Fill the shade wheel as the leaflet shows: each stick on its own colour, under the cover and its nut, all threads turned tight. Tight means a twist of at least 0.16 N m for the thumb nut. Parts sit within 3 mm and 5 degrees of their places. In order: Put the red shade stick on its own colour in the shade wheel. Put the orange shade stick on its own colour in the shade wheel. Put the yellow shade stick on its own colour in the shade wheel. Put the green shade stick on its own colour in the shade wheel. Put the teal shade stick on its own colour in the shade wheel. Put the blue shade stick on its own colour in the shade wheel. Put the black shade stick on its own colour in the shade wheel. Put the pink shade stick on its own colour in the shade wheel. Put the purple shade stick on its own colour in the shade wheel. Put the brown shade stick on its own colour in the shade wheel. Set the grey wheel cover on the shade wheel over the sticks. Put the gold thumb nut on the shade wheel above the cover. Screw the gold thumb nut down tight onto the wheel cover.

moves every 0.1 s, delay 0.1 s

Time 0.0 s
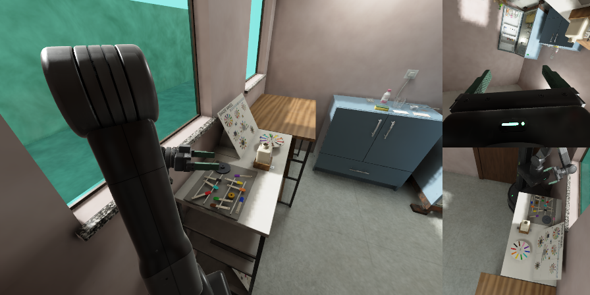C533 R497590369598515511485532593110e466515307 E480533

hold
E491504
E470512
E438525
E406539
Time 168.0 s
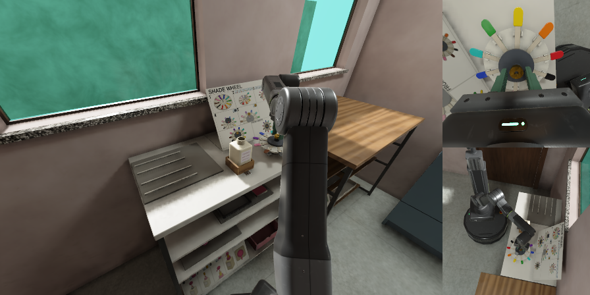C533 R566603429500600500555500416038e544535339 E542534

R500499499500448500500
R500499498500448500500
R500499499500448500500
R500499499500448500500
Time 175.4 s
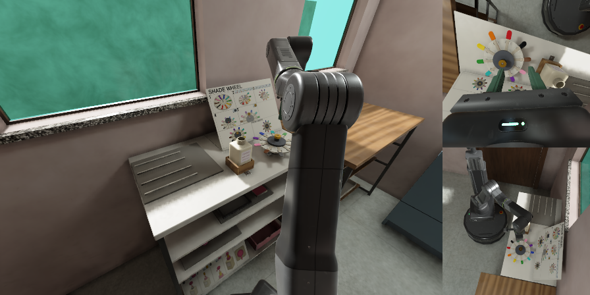C533 R563571414500600500441500419050e542526325 E542534

done
